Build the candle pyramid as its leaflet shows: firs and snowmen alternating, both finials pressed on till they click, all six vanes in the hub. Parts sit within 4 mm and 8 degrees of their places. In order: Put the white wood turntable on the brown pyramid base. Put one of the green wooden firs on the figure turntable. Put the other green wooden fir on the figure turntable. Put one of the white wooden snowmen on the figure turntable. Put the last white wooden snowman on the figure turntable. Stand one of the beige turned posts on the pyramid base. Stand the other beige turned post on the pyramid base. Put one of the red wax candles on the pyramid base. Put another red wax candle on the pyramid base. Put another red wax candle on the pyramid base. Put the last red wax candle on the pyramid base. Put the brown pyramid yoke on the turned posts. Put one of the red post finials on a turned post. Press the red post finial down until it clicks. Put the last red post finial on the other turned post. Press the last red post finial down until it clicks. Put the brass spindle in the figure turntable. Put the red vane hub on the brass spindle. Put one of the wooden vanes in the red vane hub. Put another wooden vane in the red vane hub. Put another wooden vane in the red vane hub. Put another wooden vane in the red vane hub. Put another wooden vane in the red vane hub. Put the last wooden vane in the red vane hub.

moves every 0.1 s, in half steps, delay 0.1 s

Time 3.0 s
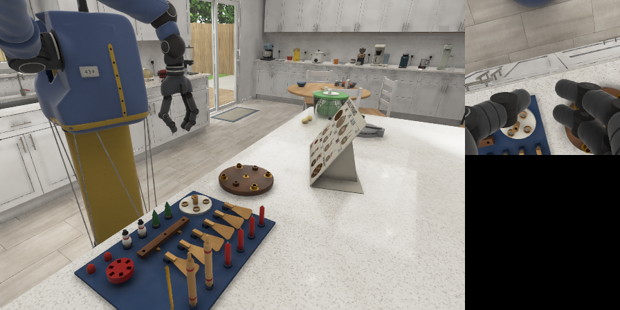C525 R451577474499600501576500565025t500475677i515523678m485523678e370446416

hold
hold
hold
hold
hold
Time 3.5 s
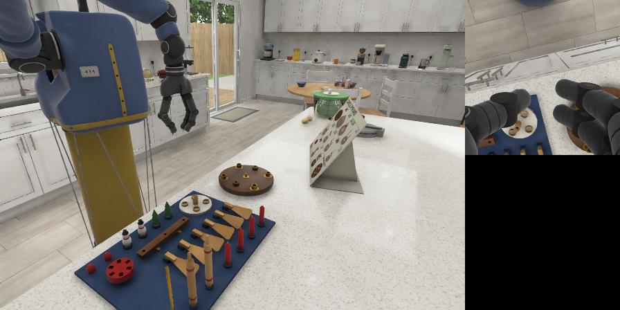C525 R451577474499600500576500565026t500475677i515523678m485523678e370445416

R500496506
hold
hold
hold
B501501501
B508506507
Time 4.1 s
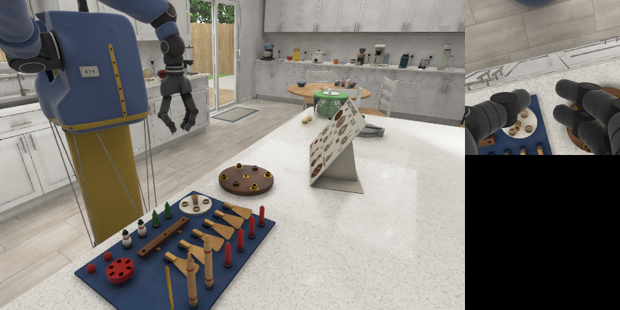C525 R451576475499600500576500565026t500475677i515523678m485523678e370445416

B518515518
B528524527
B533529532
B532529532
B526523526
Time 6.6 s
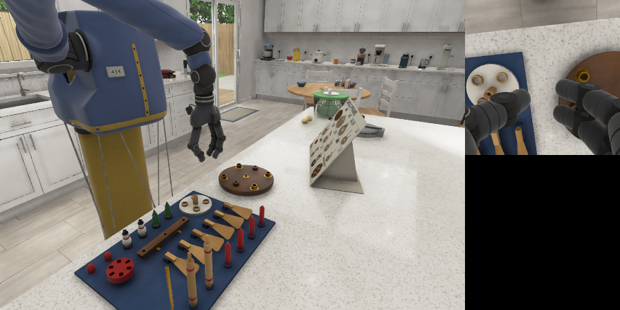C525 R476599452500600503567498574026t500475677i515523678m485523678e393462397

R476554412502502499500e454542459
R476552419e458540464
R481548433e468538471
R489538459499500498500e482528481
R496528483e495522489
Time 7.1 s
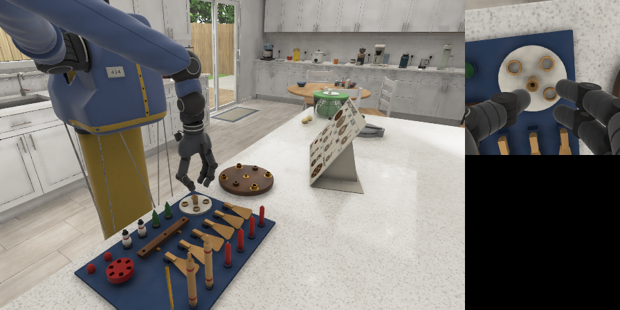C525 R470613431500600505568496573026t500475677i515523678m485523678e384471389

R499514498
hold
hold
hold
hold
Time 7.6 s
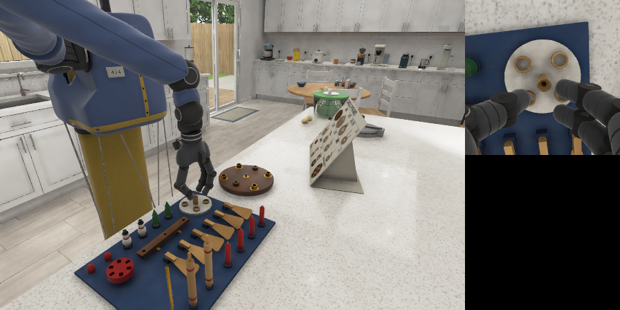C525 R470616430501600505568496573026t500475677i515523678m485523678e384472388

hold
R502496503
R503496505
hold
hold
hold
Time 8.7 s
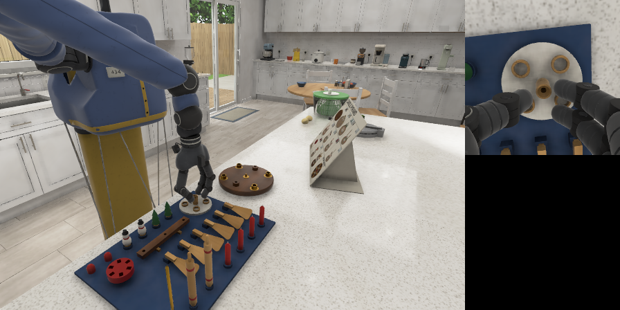C525 R469621431501600505567495574019t500479676i515520678m485520678e385475387

R499504503t500499500i500500501m500500501
Ri500501500m500501500
Rt500497501
Rt500503501i500495500m500495500
R499500503i500495500m500495500
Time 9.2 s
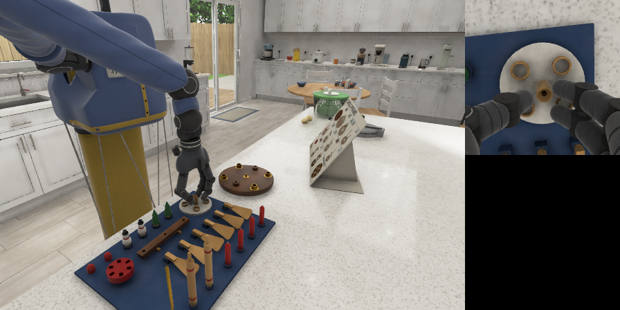C525 R469622431501600505567495574018t500479676i515519678m485519678e385476387

R499502503t500505500
Rt500505500i500495500m500495500
Rt500501500i500499500m500495500
Rm500495500
Ri500500499m500495500
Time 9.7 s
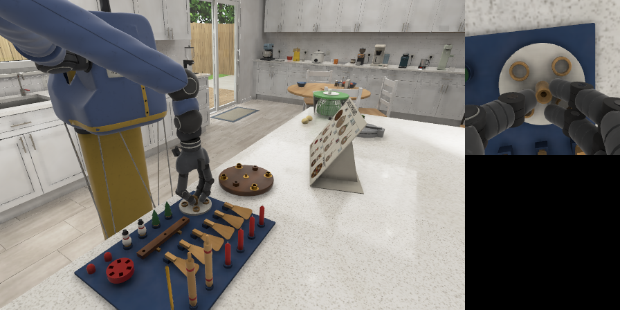C525 R469622431501600505567495574009t500483677i515516679m485512678e385476387

Rt500502499i500498499m500499500
R501496504t500505498i500495499m500499499
R501486504t500508497i500493498m500497498
R502472506t500509497i500492498m500496498
R514452517i500492497e506472513
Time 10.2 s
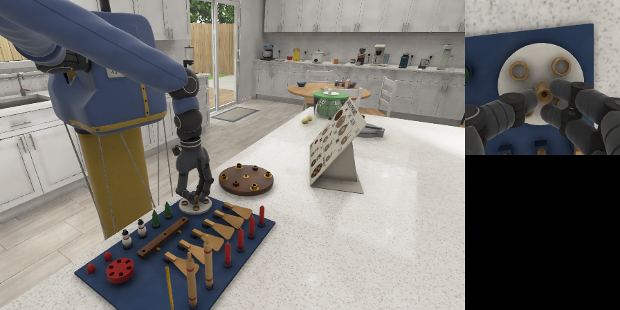C525 R469620431501600505567495574005t500485676i515516679m485507677e385475387

R532440532i500491497e523464523
R555448555e550476531
R571468570t500506498i500490496e572492538
R581486578501498502500e586506543
R582496577e584510544
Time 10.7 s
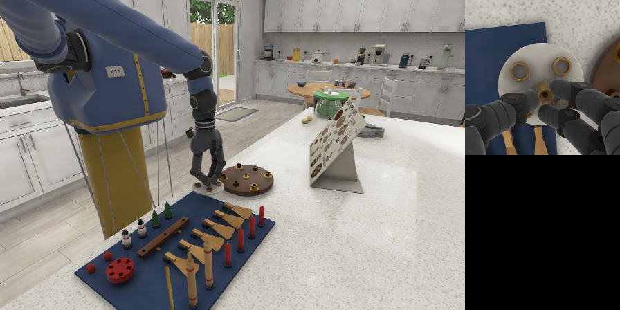C525 R484610444501600505567495574004t500485676i515516679m485506676e399469396

R581498578502498499500e583514547
R579500579e582518548
R580498581e580518552
R579498579e578516556
R573500574501498497500e571518553
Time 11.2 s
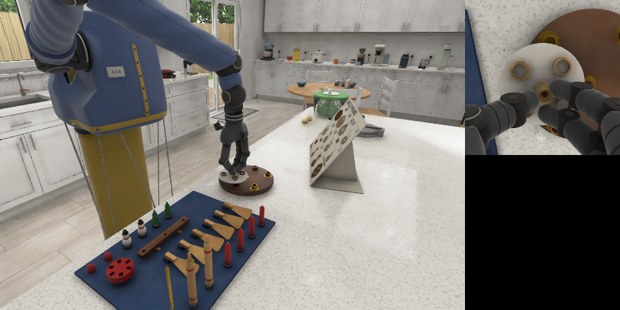C525 R505611464501600506566495575004t500485676i515516679m485506676e421472411

R563504563e558520545
R540512540
R518516519
R503510505
hold
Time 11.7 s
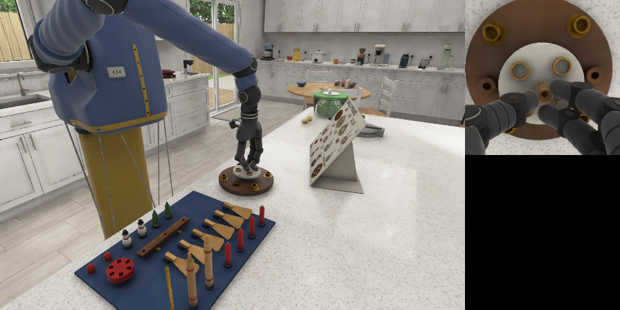C525 R514614473501600506566494575004t500485676i515516679m485506676e430476418

hold
R501498504
hold
hold
R497500502502498499500
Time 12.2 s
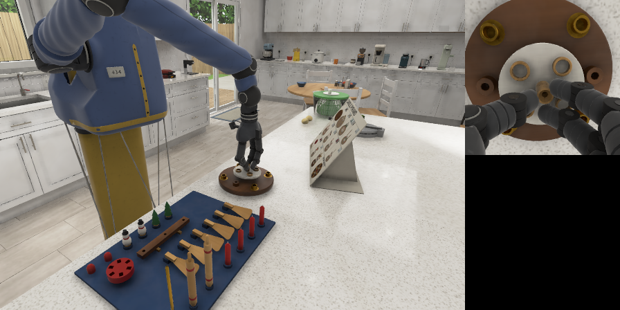C525 R514614473502600507566494575004t500485676i515516679m485506676e430476418

R492504503502496496500
R492506503502496496500
R495508503502496496500
R498508504
R501506504
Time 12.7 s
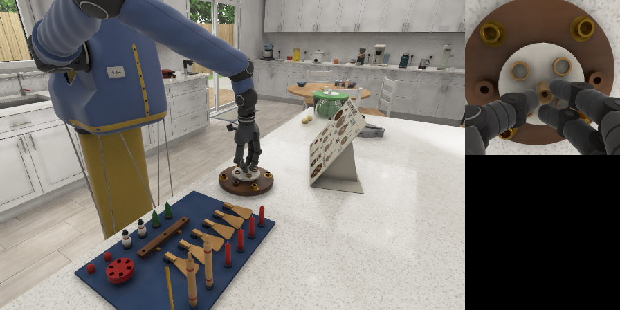C525 R513616473504600509563491577004t500485676i515516679m485506676e428478415

hold
R499498503
hold
hold
hold
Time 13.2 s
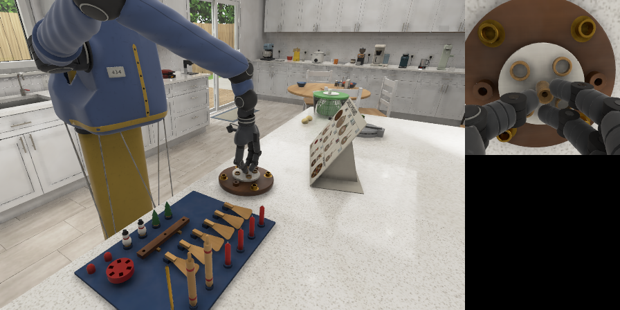C525 R513617473504600509563491577004t500485676i515516679m485506676e428478415

hold
R499502503
R499506503t500504498i500492497
R499508503t500501499i500497499
R499508503499500498500t500499500i500501500m500501500
Rt500498500i500502500m500503500
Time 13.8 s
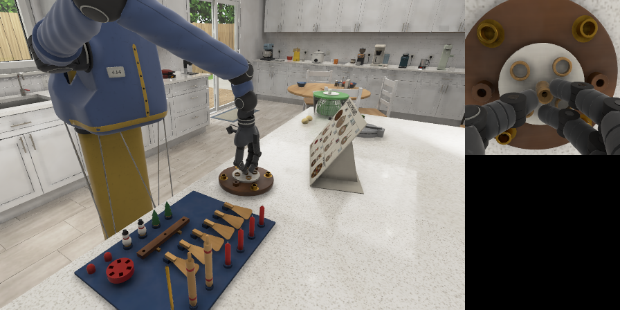C525 R513618473504600509563491577005t500484676i515517679m485506676e428480414

Rt500497500i500504500m500504500
Rt500496500i500504500m500505500
Rt500494500i500506499m500511501
Ri500502499m500511501
Rm500509502
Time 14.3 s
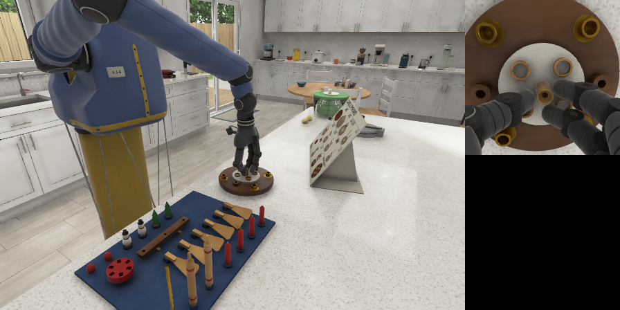C525 R513619474505600508563490577017t500479677i515522678m485514676e428480414

R499496503m500505501
R499488503
R499478503
R494466499500502500500e493480500
R486460490500506500500
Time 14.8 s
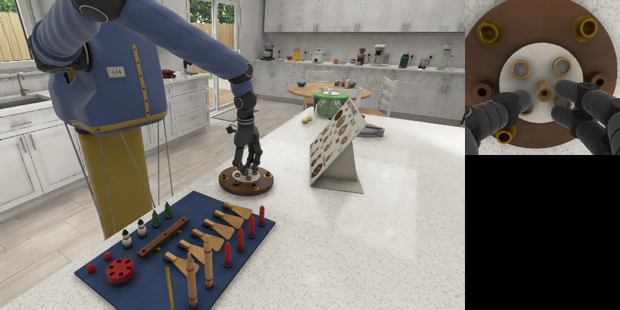C525 R513616473505600508563490577023t500477677i515522678m485521678e427477414

R464468469498514501500
R441484451498522501500
R428490438499526503500e431496446
R423492431499528503500e425494445
R422492433499528503500e421496445
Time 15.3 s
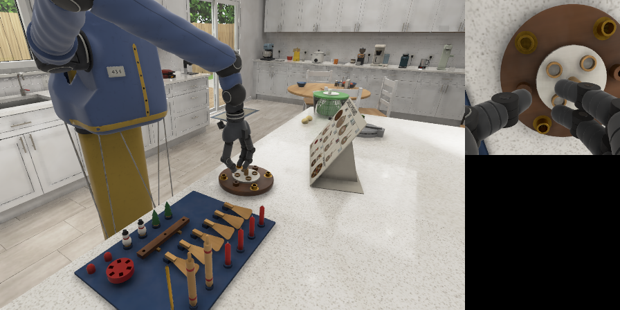C525 R500610462505600507575491565023t500477677i515522678m485521678e411473403

R422494433499530503500e420500448
R422494433499530503500e417502450
R422492433499530503500e415502454
R421492431499528503500e412502457
R421492431499528503500e412504461
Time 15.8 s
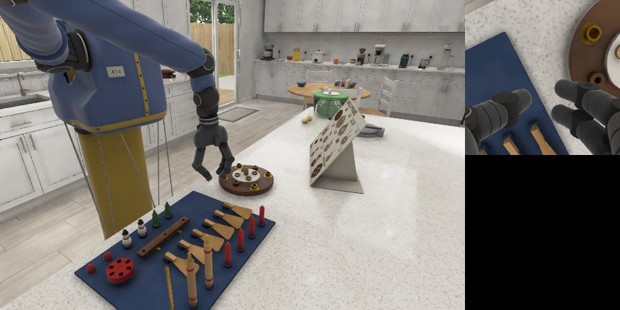C525 R480609443506600505590493543023t500477677i515522678m485521678e388473390

R421492431498530504500e411504462
R422494433498530504500e411506467
R425492433499530503500e409506470
R425492433499528503500e409506473
R429496440499526503500e416508478
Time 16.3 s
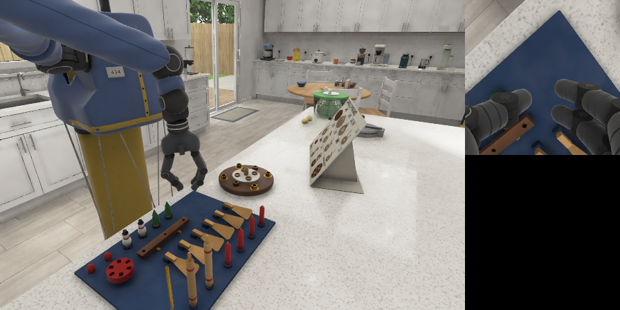C525 R459608424505600503598494518023t500477677i515522678m485521678e364473381

R440500449499522503500e430510483
R464508469499514503500
R485514489
R497510499
R501502502
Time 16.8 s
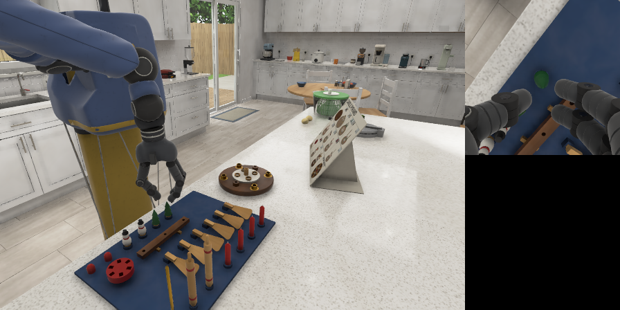C525 R449610415504600503600496505023t500477677i515522678m485521678e354475379

hold
hold
R499506506
R501516504500502500500
R501532504
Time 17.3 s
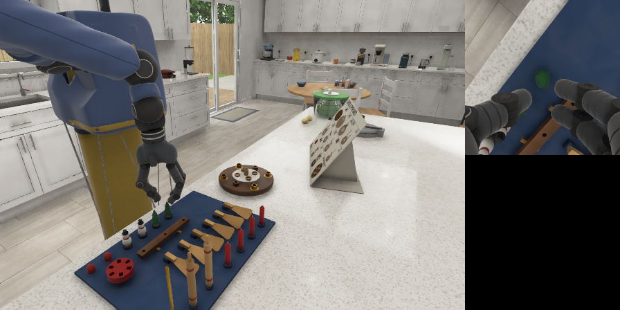C525 R449611415504600503600496505023t500477677i515522678m485521678e355477378

R499540503t500503500i500497500m500498500
R499534503t500503499i500498499e509522496
R499522503t500502500i500497500
R501508504t500502500
Rt500500501
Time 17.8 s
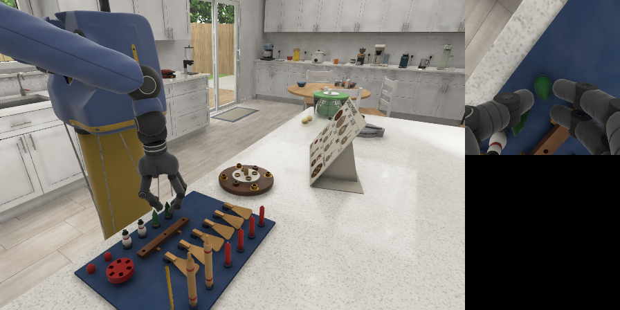C525 R449620415504600503600496504018t500479676i515520678m485519678e357481377

Rt500502500i500499500m500498500
Rt500499500m500500501
R499498503t500504500i500496500m500497500
R501502502t500505500m500495500
R501504502i500496500
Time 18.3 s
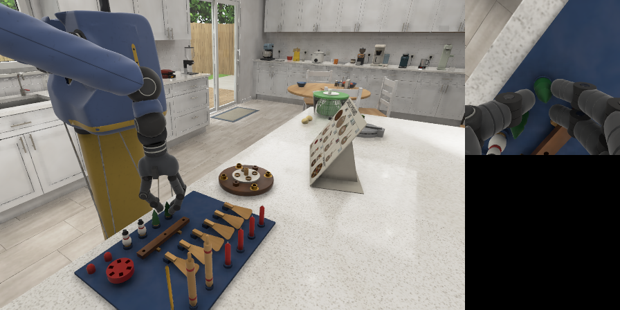C525 R449620415504600503600496504012t500483677i515517678m485517678e357481377

Rt500505500i500495500m500495500
Rt500499500i500501500m500495500
Rt500499500i500501500m500495500
Rm500495500
Rt500502499i500498499m500500499
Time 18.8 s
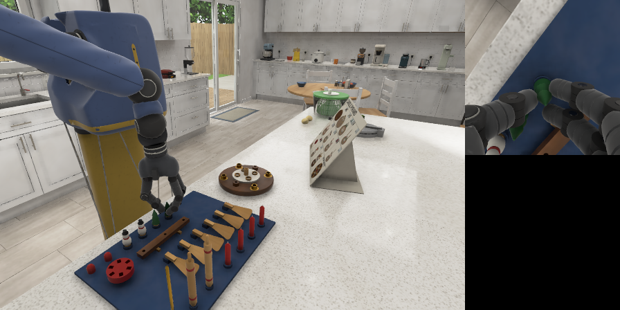C525 R449621415504600503600496504008t500484677i515517678m485510678e357482377

R499496503t500505498i500496499m500499499
R499488503t500508497i500493498m500497498
R502476506t500508497i500493498
R515468519500498500500
R529466536500496500500i500492497
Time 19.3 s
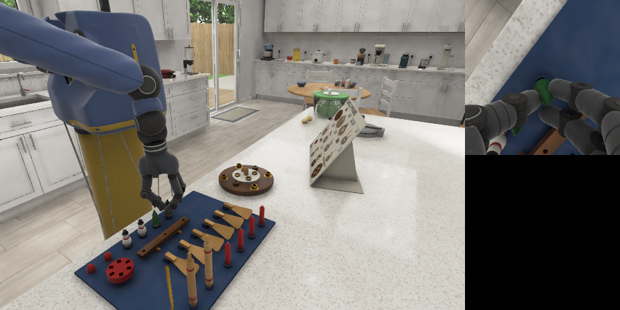C525 R450617416504600503600496504002t500487676i515516678m485506676e357480378

R550472558500494500500e561482518
R566482574500492500500m500499500e582484524
R573486581500490500500e593492528
R573486581500490500500e588498529
R571484582500492500500e588498532
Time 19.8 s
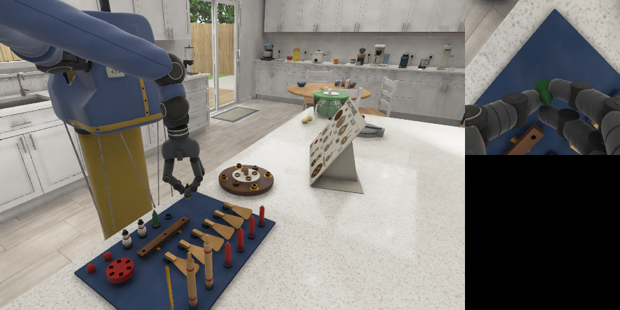C525 R466612433504600503599496512001t500487676i515516678m485505676e378476385

R570484580501492497500e582496534
R571484582501492497500e581498536
R571486582502490499500e581502539
R574486582502490499500e581502544
R573486581502492499500e578500546
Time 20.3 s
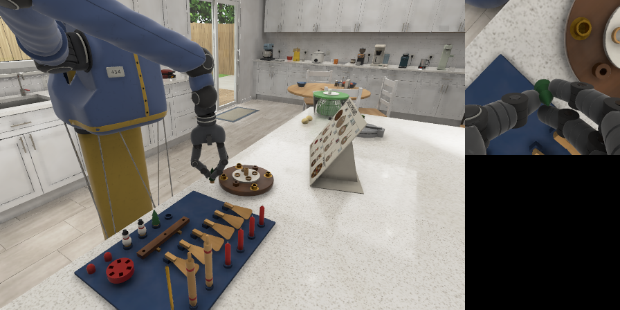C525 R485609454504600504598496519001t500487676i515516678m485505676e401474396

R571484582501492497500e577502549
R570486580501492497500e574502551
R570486580502490499500
R569488579502490499500
R562502572499492498500
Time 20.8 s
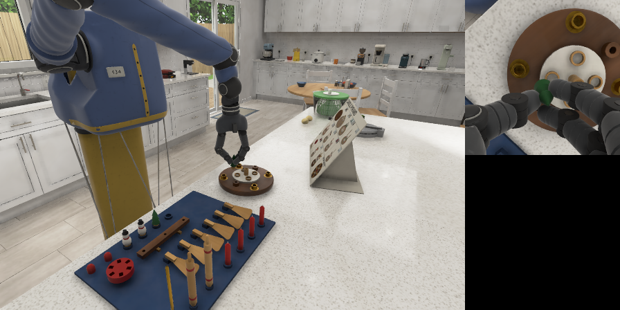C525 R503606474504600505596495527001t500487676i515516678m485505676e421474410

R550516558499494498500e557520543
R529524536e533518523
R510522515
R499514503
hold
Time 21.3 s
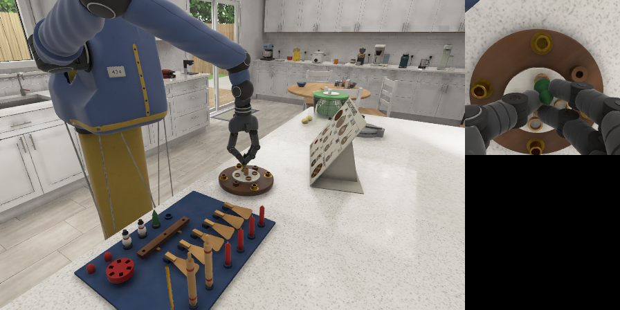C525 R510611482504600505595495530001t500487676i515516678m485505676e429477417

hold
hold
R501502504501500497500
R499506506501500494500
R498508504
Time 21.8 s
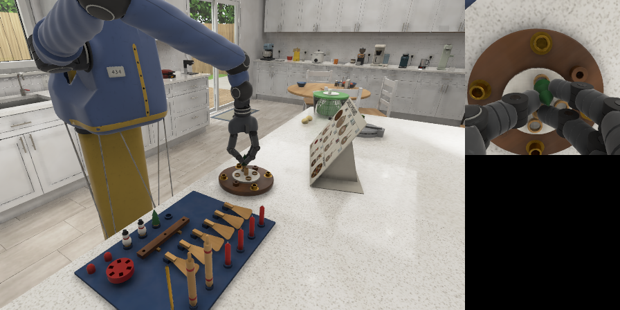C525 R510612482506600505595493530001t500487676i515516678m485505676e429479415

R498506504501500497500t500504499i500491497
R499506503
R499506503
hold
hold
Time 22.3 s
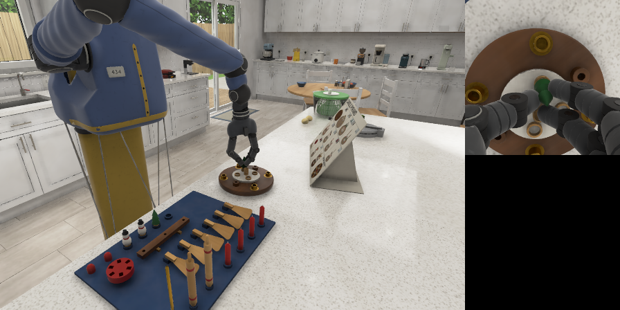C525 R510614482507600506595491530002t500487676i515515678m485505676e428480415

hold
hold
hold
R498498504
hold
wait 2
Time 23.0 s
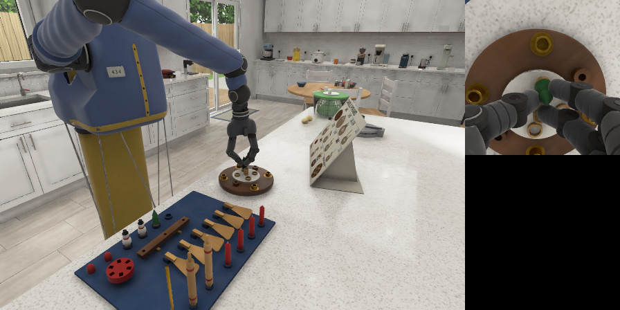C525 R510614482507600506595491530002t500487676i515515678m485505676e428480414

R501500504498500501500
R502502503498500504500
R503502505499500506500
R503502505499500506500t500504499i500493498
Rt500501499i500498499
R499500503t500499500i500501500m500501500
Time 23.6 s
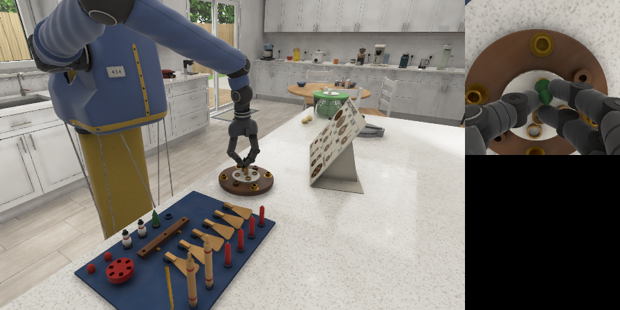C525 R510615482504600505595495530002t500487676i515516678m485505676e431480417

Rt500498500i500502500m500503500
Rt500497500i500503500m500504500
Rt500495500i500504500m500505500
Rt500494500i500505499m500510501
Ri500502499m500510501
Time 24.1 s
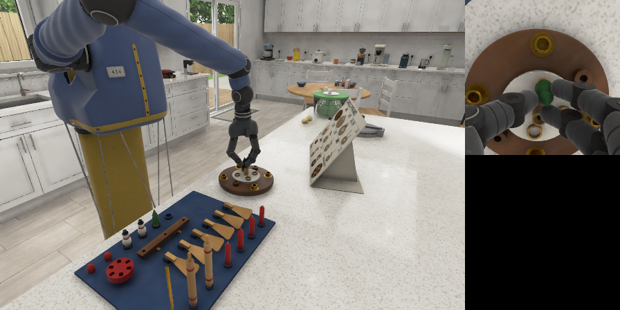C525 R510615482504600505595495530010t500482676i515520678m485510676e431481417

Ri500499500m500508502
Ri500499500
Rm500502501
hold
Rm500501500
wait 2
R499488503
R499476503
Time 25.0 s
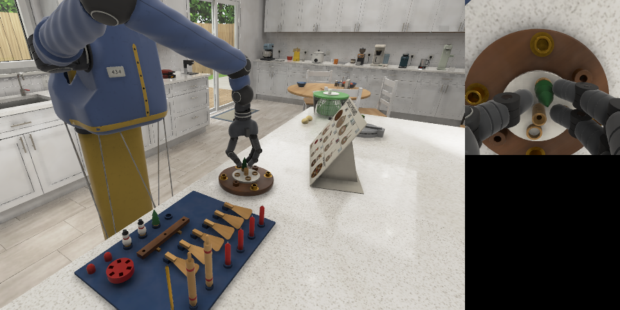C525 R510615482504600505595495530019t500479676i515520678m485520678e431480417

R499464503e494478502
R498460501e491474501
R488454489e479472490
R471456472500502500500t500498500i500502500m500502500e461474476
R452470448500506500500e443482457
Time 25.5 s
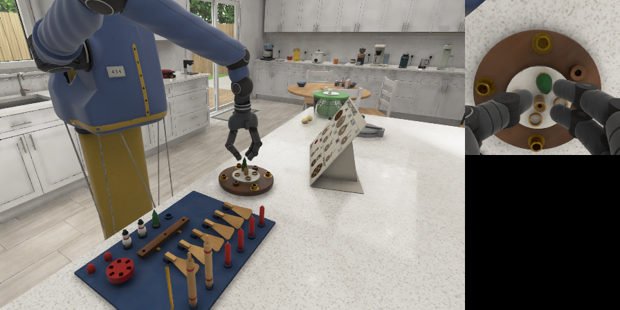C525 R509606480504600504595495530019t500479676i515520678m485520678e425473415

R437488430500508500500m500502500e432494445
R429500422498508501500e426500439
R429502422499508503500e426504442
R430502424499508503500e422504444
R429502422498508501500e418500448
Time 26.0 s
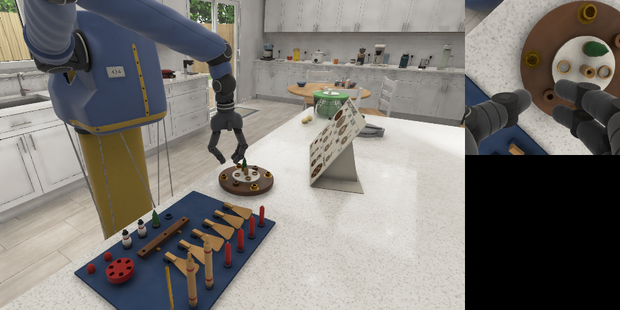C525 R492604461504600504597495523023t500477676i515522678m485522678e405471400

R428502424498506501500e414500450
R428502424498506501500e414504453
R429504422499508503500e413504455
R429504422499508503500e410506458
R430502424498508501500e411508462
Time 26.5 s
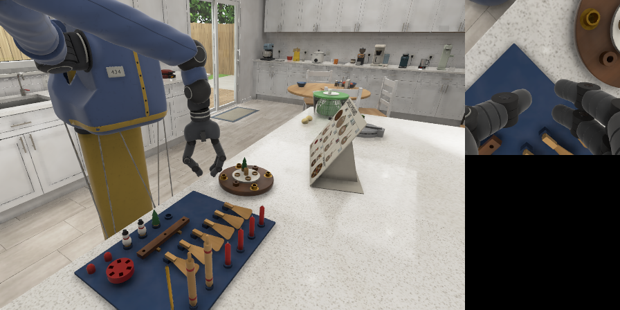C525 R473605440504600504599495517023t500477676i515522678m485522678e382471388

R430502424498508501500e407508464
R429502422498508501500e409508470
R429502422498508501500e409510473
R428502424498508501500e408512476
R429502425499508503500e410512479
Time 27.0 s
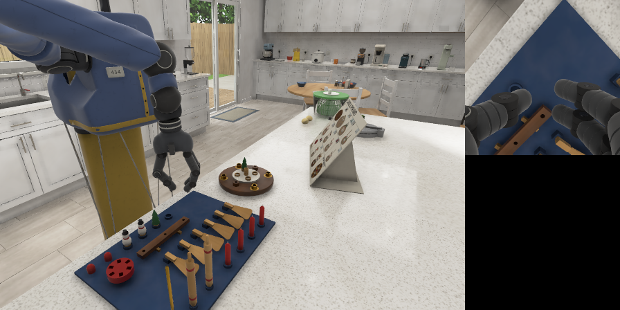C525 R455606419505600503599495510023t500477676i515522678m485522678e358473380

R435502431498506501500e419512485
R447506442498506501500e433514488
R467512467e463516492
R486516487e488516494
R497512499e501510497
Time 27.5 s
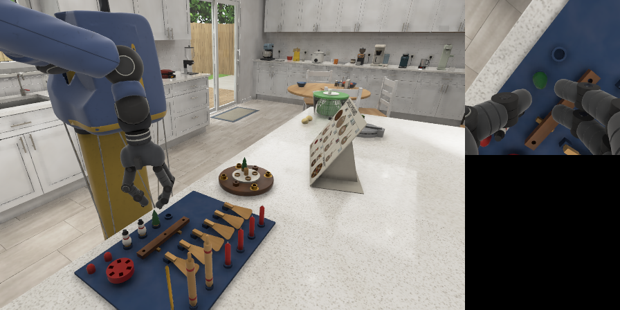C525 R442609405504600503600496505023t500477676i515522678m485522678e344476377

hold
hold
hold
R501504502e498518494
R502516503500502500500e498536490
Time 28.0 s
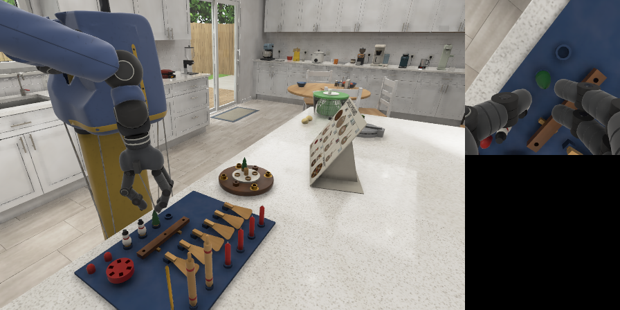C525 R441610404504600502600496505023t500477676i515522678m485522678e344477377

R502532503e500552486
R501540502t500503500i500497500m500497500e501550487
R500534500t500503499i500498499m500498499e504534492
R499522503t500502500i500498500m500498500
R501508504t500502500i500499500m500498500
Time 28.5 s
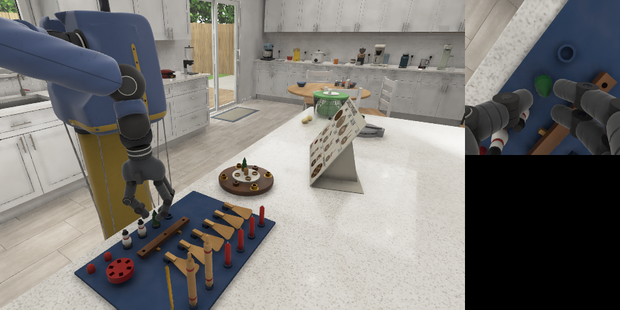C525 R442619404504600503600496504019t500479676i515520677m485520678e345486375

Rt500500501m500500501
Rt500502500i500499500m500498500
R499498503t500499500m500501500
Rt500504500i500497501m500496500
R501500504t500505500i500496500m500495500
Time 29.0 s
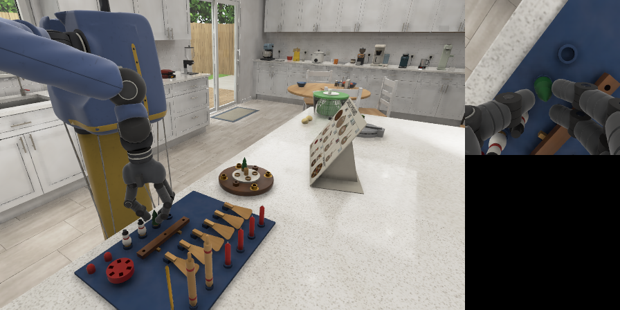C525 R442620404504600502600496504016t500480676i515519678m485519678e345486375

R501502504i500496500
R501502504t500505500i500495500m500495500
Rt500499500i500499500m500495500
Rt500499500i500501500m500495500
Rm500494500
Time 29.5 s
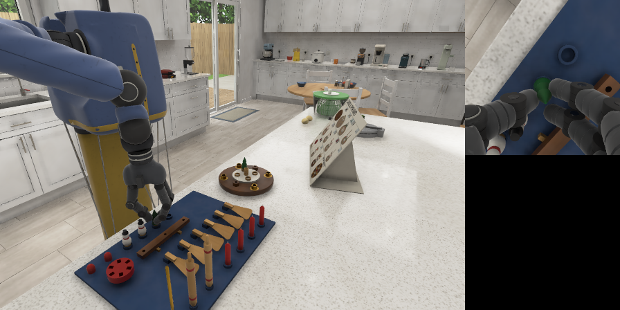C525 R442620404504600502600496504008t500484677i515516678m485511678e345487374

Rt500503499i500497499m500499499
R499496503t500506498i500494498m500498498
R499486503t500509497i500492498m500497498
R503476505
R517470517m500498499
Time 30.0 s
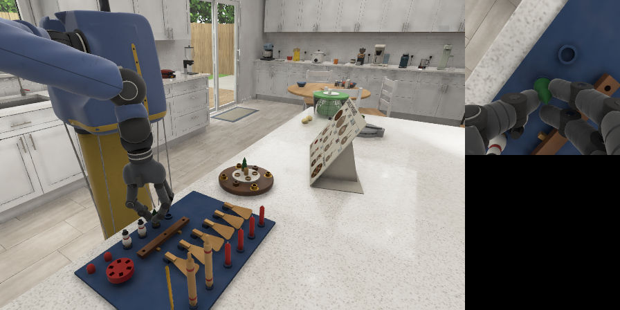C525 R442618404504600502600496504002t500487676i515516678m485506676e345486375

R534470532i500491497m500499499e537484508
R557476551e564486512
R574484565e582490514
R582490572e591500515
R582490572502500499500e592500521
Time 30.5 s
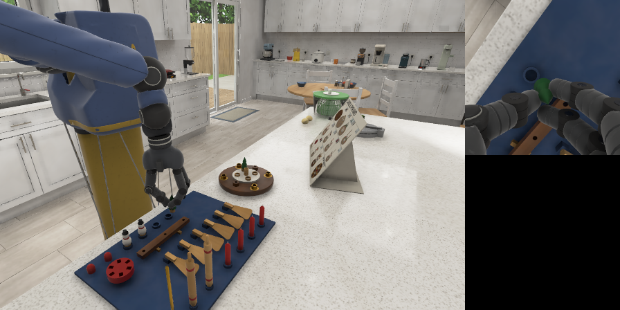C525 R457614417504600502600496504001t500487676i515516679m485505675e363482378

R582490572e589500523
R582488572e589500526
R579488572e589502531
R582490572e585504531
R582490572501500497500e587506537
